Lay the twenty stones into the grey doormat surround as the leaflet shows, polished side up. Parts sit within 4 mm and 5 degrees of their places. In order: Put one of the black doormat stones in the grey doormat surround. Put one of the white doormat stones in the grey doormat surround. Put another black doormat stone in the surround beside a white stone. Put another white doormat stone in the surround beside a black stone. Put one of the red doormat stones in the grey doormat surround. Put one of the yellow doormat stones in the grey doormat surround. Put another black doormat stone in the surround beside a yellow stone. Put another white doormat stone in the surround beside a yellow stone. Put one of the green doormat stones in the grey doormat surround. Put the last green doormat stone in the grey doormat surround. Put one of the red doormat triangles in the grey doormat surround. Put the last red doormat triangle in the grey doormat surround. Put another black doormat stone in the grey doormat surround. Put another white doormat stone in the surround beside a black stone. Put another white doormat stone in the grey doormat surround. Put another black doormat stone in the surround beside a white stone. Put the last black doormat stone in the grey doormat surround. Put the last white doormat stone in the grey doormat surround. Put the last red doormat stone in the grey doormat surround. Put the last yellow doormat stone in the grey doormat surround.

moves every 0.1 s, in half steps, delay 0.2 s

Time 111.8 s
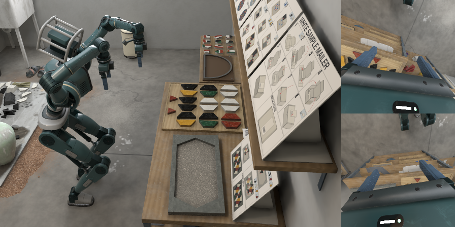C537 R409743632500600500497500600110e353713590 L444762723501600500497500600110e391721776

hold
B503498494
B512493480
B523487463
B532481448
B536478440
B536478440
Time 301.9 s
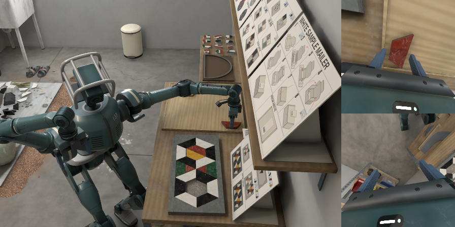C537 R399743491500600501572500570110e330714505 L577811628500600500513500599064e511772661

L500504498
hold
hold
L500500500500500500460
L500500500500500500460
L500500500500500500460
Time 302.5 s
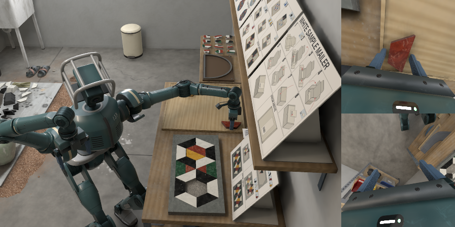C537 R399743491500600500572500570110e330714505 L577814628500600499513501599064e510773661

L500500500500500500460
L500500500500500500490
L500500500500500500490
L500498500500500500490
L500484500
L496468501
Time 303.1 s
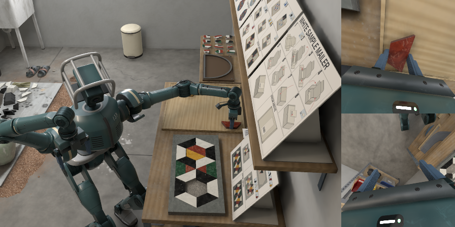C537 R399743491500600500572500570110e330714505 L577814628500600500513500599049e510773661

L484460502
L466462504500502500500
L440468502500506500500
L417478495500508500500
L400488475500508500500
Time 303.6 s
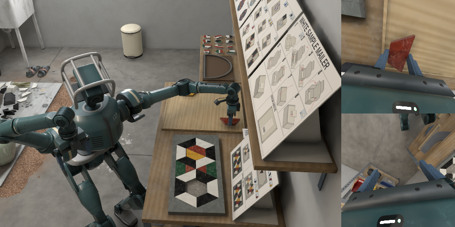C537 R399743491500600501572500570110e330714505 L572806629500600500514500599049e507771667

L391494454500510502500
L396496429500512502500
L408498411498512502500
L422500395498512502500
L435500388500510502500
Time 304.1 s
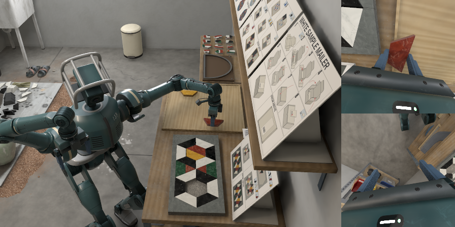C537 R399743491500600500572500570110e330714505 L545803617501600500524500597049e502771674

Re500500500 L446500380500510502500e547494425
L456500379498512500500
L461500376498512500500
L465502375500510500500
L473500374500510500500
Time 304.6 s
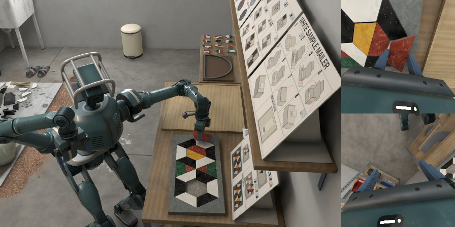C537 R399743491500600500572500570110e330714505 L529803586500600500534500594049e514771653

L477498374498512500500e519490386
L479500374498512500500
L483498373498510500500
L485500373500510500500
L489502372500512498500
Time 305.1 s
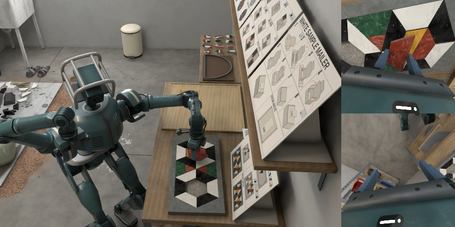C537 R399743491500600500572500570110e330714505 L521804551500600500543500590049e518769620

L492506380498512498500
L494508392498510498500
L496512410498508498500
L499514430498506500500
L502514455
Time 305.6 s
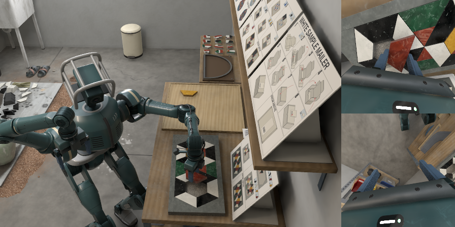C537 R399743491500600500572500570110e330714505 L518805519500600500552500585049e509768590

L503512475500502498500
L501508490
hold
hold
hold
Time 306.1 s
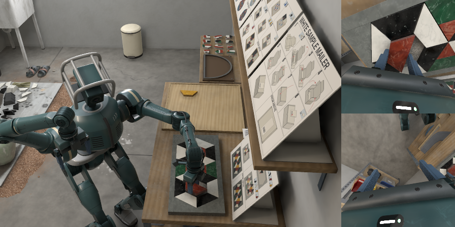C537 R399743491500600500572500570110e330714505 L518809510501600500554500584049e504768583

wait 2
L502502500
L502506500
L500508500498500500500
L498508500
L500506502
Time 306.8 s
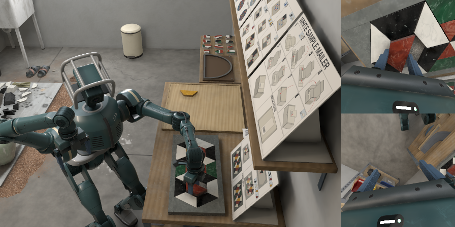C537 R399743491500600501572500570110e330714505 L518810510501600499554500584049e505769583

L500506502
L500506500
L498504498e499494496
L498502498
hold
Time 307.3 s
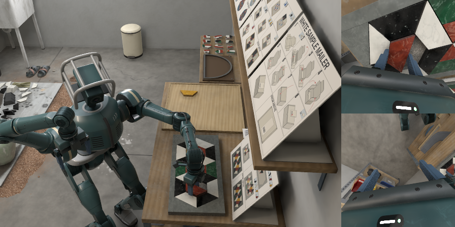C537 R399743491500600501572500570110e330714505 L518812510500600499554500584049e505769584

L500500500
hold
hold
L500500500500500500515
hold
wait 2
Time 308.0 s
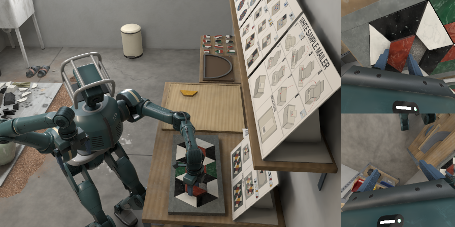C537 R399743491500600501572500570110e330714505 L517812510500600499554501584054e505769584

hold
hold
L500494500
L500484500
L499474508
L499468524500498500500
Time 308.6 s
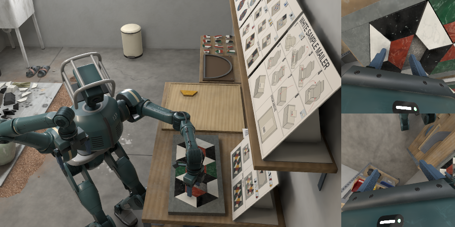C537 R399743491500600501572500570110e330714505 L517810510500600499554500584064e505768584

L501470550500496500500
L500478575500496500500
L501488601502494502500
L502494621500492502500e542506616
L499496631500492500500
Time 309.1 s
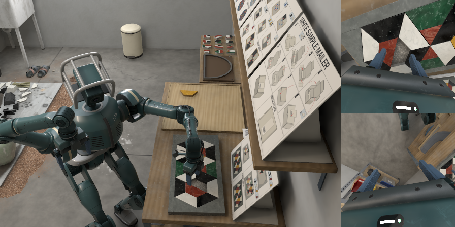C537 R399743491500600501572499570110e330714505 L518804526501600499551500586064e513768599

L498498635502492500500
L500500635502492502500
L500500635500492502500
L500500637502492502500
L500500637502492502500
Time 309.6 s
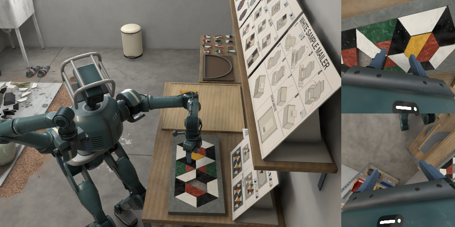C537 R399743491500600501572499570110e330714505 L518803562501600499544501590064e518771635

L500500635502492502500
L500500635502492502500
L500500635500492502500
L500500635500492502500
L500500635502492502500
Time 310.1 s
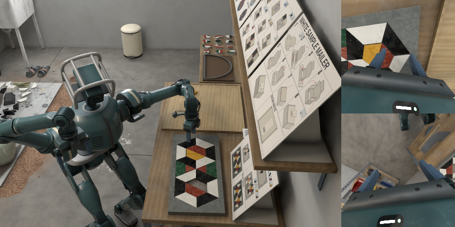C537 R399743491500600501572499570110e330714505 L518803600500600499537501593064e505771671

L500500635502492500500e401502594
L500500635502492500500e394506583
L500500635500490502500e388486567
L500500635500490502500e380456556
L499498633502492500500e384440540
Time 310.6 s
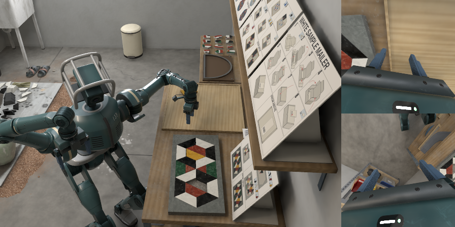C537 R399743491500600501572500570110e330714505 L518804637500600499529501596064e476770696

L501496633502492500500e398454526
L501496633502492500500
L502500635502492500500
L500502635502492500500
L499506629502492500500
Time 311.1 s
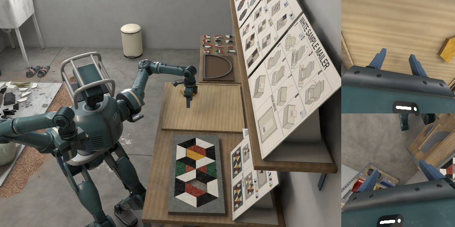C537 R399743491500600501572500570110e330714505 L518803670500600499522501597064e454761702

L500510621502492500500
L502514605502494500500
L501518583500496500500e498514502
L502520560500496500500
L503518536
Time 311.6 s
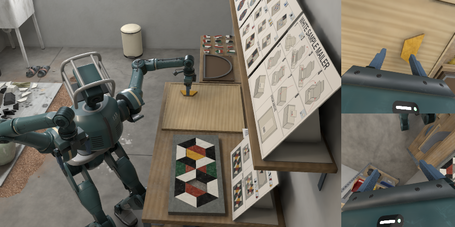C537 R399743491500600501572499570110e330714505 L518806703500600500516500599064e444761703

L502514518
L501506506502500500500
hold
hold
L500518500
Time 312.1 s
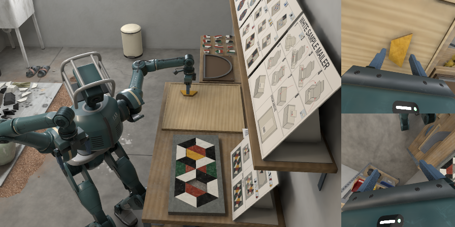C537 R399743491500600501572500570110e330714505 L519809710500600500514500599064e444763704

L500536500
L500530500
L500514500
hold
L500502500
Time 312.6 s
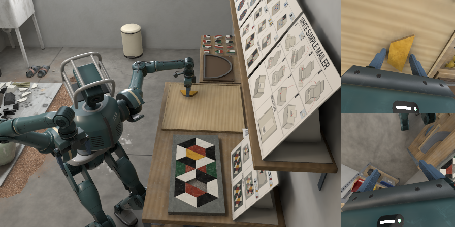C537 R399743491500600501572500570110e330714505 L519815710500600500514500599064e444765704

hold
hold
L500500500500500500460
L500500500500500500460
L500500500500500500460
L500500500500500500460
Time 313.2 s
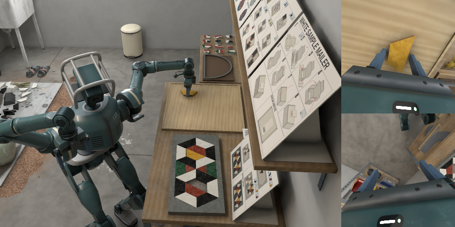C537 R399743491500600501572500570110e330714505 L519815710500600500514500599058e444765704

L500496500500500500490
L500482500500500500490
L502466498500502500490
L502460484500508500500
L501460466500518500500
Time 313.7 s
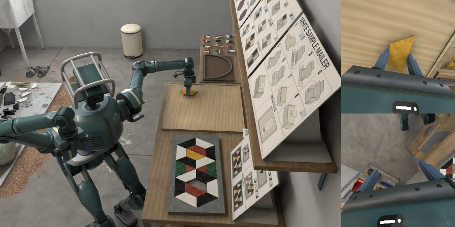C537 R399743491500600500572500570110e330714505 L519813710500600500514500599049e444764704

L502468439500532502500
L503480417500544502500
L504488395498556500500
L504494380498566500500e530508498
L504498374498568500500e542512496
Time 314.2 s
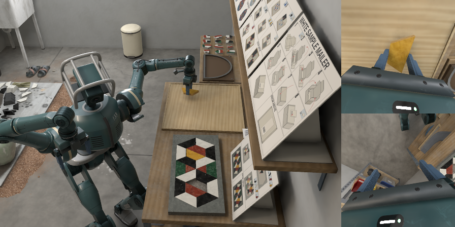C537 R399743491500600500572500570110e330714505 L519805694500600501542500591049e446762703

L505498372498568500500e551494491
L505500372498568500500e561482486
L505502372500568502500
L505500372500568500500
L505500372498570500500
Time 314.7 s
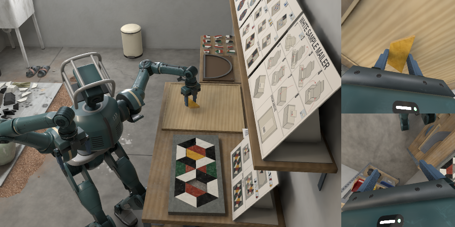C537 R399743491500600500572500570110e330714505 L520804660500600501589500547049e461761701

L506500374498570502500
L506500374498568502500
L505500372498568500500
L505500372498568500500
L506500374498568500500
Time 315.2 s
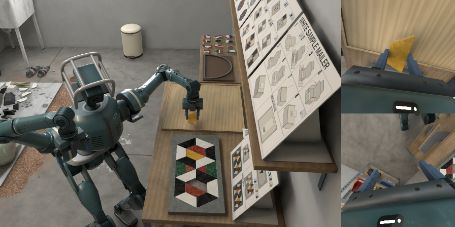C537 R399743491500600500572500570110e330714505 L521804625499600501598501482049e490767686

L506500374498568500500e589536391
L503500372500568500500e576528385
L503500372500568500500e562516377
L503500372498568500500e547498383
L505500372498568500500e536478388
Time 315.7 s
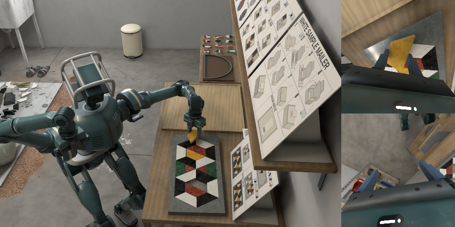C537 R399743491500600500572500570110e330714505 L522804593499600501571501430049e510775662

Re502500500 L505500372498568500500e523466388
L505498372498568500500e513468383
L505500372496568501500e503480385
L506502374496568499500
L506506380498564498500
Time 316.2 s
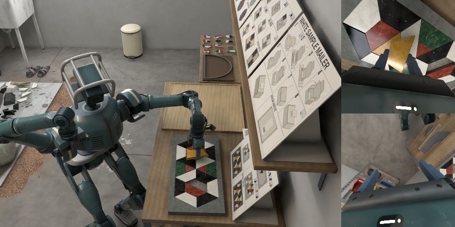C537 R399743491500600500572500570110e330714505 L523804554499600501507501400049e518769623

L506508390498558500500
L504512411498548500500
L503516431498538500500
L504514455498524500500
L503512473498514500500
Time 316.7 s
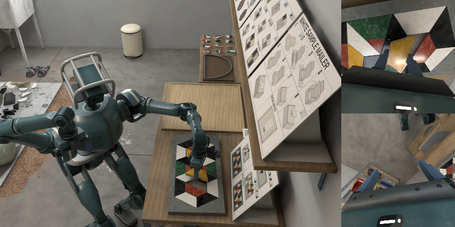C537 R399743491500600500572500570110e330714505 L524806525500600501454501411049e512768596

L503508490
hold
L500500500500500500500
L500498500
hold
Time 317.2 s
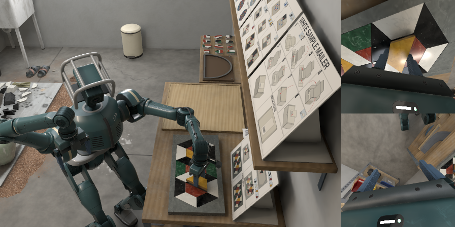C537 R399743491500600500572500570110e330714505 L524808520499600500446500416049e510769593

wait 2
L500502500
L500506500500500498500
L498508500
L500508500
L500508500
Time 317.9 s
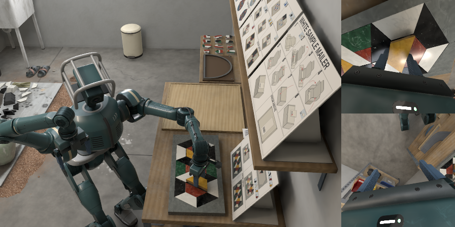C537 R399743491500600501572500570110e330714505 L524809520500600500446500416049e510770593

L500508500498500500500
L500506500
L500504500
hold
hold
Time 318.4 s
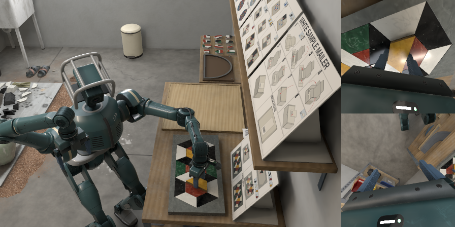C537 R399743491500600501572500570110e330714505 L524811520500600499446500416049e511771594

hold
hold
L500500500500500500515
hold
hold
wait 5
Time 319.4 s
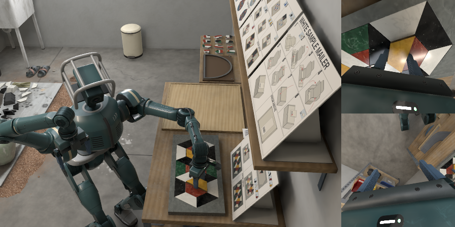C537 R399743491500600501572500570110e330714505 L524812520500600499446499416058e511771594

L500494500
L498484500
L496476501
L494476501500502500500
L482472504500504500500
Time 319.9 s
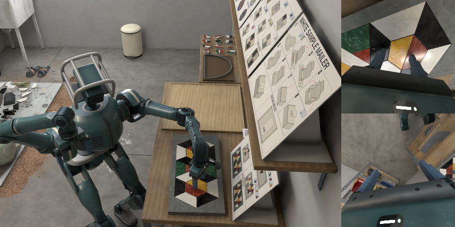C537 R399743491500600501572500570110e330714505 L524810520500600499446500416064e511770593

L469464508500506500500
L453454512500508500500e504476514
L435446515500512500500e502460518
L422446518500514500500e500446518
L414448521502516500500e496442517
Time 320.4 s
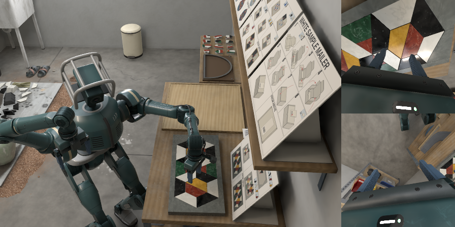C537 R399743491500600501572500570110e330714505 L517801522500600499442499419064e511766595

L410452522500518502500e494444515
L402458523500518502500e493458511
L402466525500518502500e492470499
L404472523500518502500e488466498
L416478519500516502500e485464496
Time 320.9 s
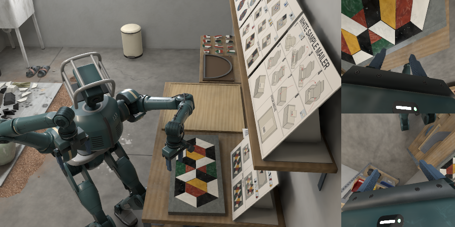C537 R399743491500600501572500570110e330714505 L491786529501600499429500430064e510751600

L429486515500514500500e487472494
L449494513500510500500
L469498508500506502500
L484500504
L494500501
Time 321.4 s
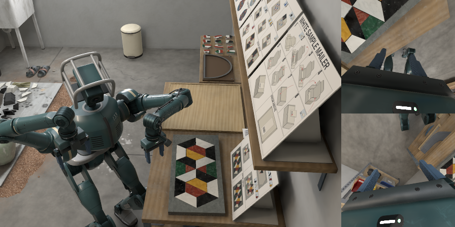C537 R399743491500600501572500570110e330714505 L472782534501600499421500439064e507744598

hold
hold
hold
hold
hold
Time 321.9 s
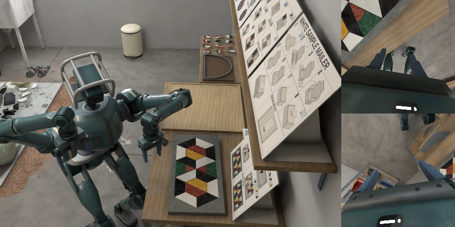C537 R399743491500600500572500570110e330714505 L471782534500600499420499440064e507745598

hold
hold
hold
hold
hold
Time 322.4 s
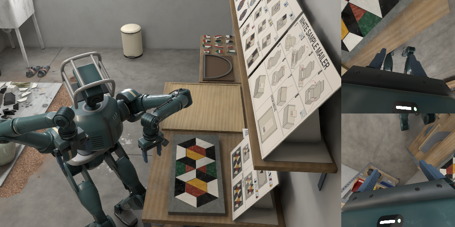C537 R399743491500600501572500570110e330714505 L471782534500600499420499440064e507745598

done
